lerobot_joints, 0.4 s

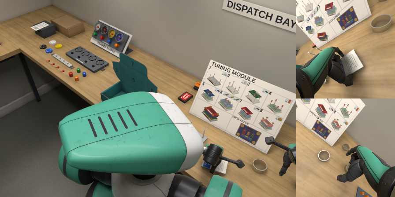R joints 50 94 -48 122 67 -58 43, 451 -375 1019, -1 0 -100, 99 -11 -1, 53, tips 15 0 124, 15 93 125, 6 43 74, -10 41 66, -22 39 59. L joints 72 3 -93 96 32 -95 99, 410 -129 891, -1 0 -100, -99 -10 1, 46, tips 15 -6 118, 14 -91 117, 7 -44 74, -10 -40 66, -21 -39 60. Torso joints 298. Base. Camera -295 -196 1886, 64 36 -68, 49 -87 0
{"right_j1.pos": 50.3, "right_j2.pos": 93.5, "right_j3.pos": -48.1, "right_j4.pos": 122.2, "right_j5.pos": 66.9, "right_j6.pos": -58.5, "right_j7.pos": 43.4, "right_grip.pos": 56, "right_thumb_x.pos": 14.8, "right_thumb_y.pos": -0.2, "right_thumb_z.pos": 124.1, "right_index_x.pos": 14.8, "right_index_y.pos": 93.3, "right_index_z.pos": 125.4, "right_middle_x.pos": 6.1, "right_middle_y.pos": 43.2, "right_middle_z.pos": 73.8, "right_ring_x.pos": -9.9, "right_ring_y.pos": 40.8, "right_ring_z.pos": 65.6, "right_little_x.pos": -21.6, "right_little_y.pos": 38.9, "right_little_z.pos": 59.2, "left_j1.pos": 72.1, "left_j2.pos": 2.6, "left_j3.pos": -93.0, "left_j4.pos": 95.8, "left_j5.pos": 31.6, "left_j6.pos": -94.5, "left_j7.pos": 99.0, "left_grip.pos": 48, "left_thumb_x.pos": 15.4, "left_thumb_y.pos": -6.2, "left_thumb_z.pos": 117.8, "left_index_x.pos": 14.4, "left_index_y.pos": -90.6, "left_index_z.pos": 117.4, "left_middle_x.pos": 6.5, "left_middle_y.pos": -43.5, "left_middle_z.pos": 74.3, "left_ring_x.pos": -10.1, "left_ring_y.pos": -40.3, "left_ring_z.pos": 66.1, "left_little_x.pos": -21.4, "left_little_y.pos": -39.3, "left_little_z.pos": 60.0, "t1.pos": 297.8, "forward.pos": 0.0, "left.pos": 0.0, "turn_left.pos": 0.0}

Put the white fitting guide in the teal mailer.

{"right_j1.pos": 50.3, "right_j2.pos": 93.5, "right_j3.pos": -48.1, "right_j4.pos": 122.1, "right_j5.pos": 66.9, "right_j6.pos": -58.5, "right_j7.pos": 43.4, "right_grip.pos": 56, "right_thumb_x.pos": 14.8, "right_thumb_y.pos": -0.4, "right_thumb_z.pos": 124.0, "right_index_x.pos": 14.8, "right_index_y.pos": 93.5, "right_index_z.pos": 125.4, "right_middle_x.pos": 6.4, "right_middle_y.pos": 43.2, "right_middle_z.pos": 73.7, "right_ring_x.pos": -9.9, "right_ring_y.pos": 40.8, "right_ring_z.pos": 65.2, "right_little_x.pos": -21.0, "right_little_y.pos": 38.8, "right_little_z.pos": 58.3, "left_j1.pos": 72.1, "left_j2.pos": 2.6, "left_j3.pos": -93.0, "left_j4.pos": 95.7, "left_j5.pos": 31.6, "left_j6.pos": -94.5, "left_j7.pos": 98.9, "left_grip.pos": 33, "left_thumb_x.pos": 15.4, "left_thumb_y.pos": -14.3, "left_thumb_z.pos": 125.0, "left_index_x.pos": 15.6, "left_index_y.pos": -75.4, "left_index_z.pos": 123.9, "left_middle_x.pos": 6.5, "left_middle_y.pos": -43.6, "left_middle_z.pos": 70.2, "left_ring_x.pos": -10.1, "left_ring_y.pos": -40.3, "left_ring_z.pos": 62.1, "left_little_x.pos": -20.4, "left_little_y.pos": -39.3, "left_little_z.pos": 56.9, "t1.pos": 297.8, "forward.pos": 0.0, "left.pos": -0.1, "turn_left.pos": 0.0}
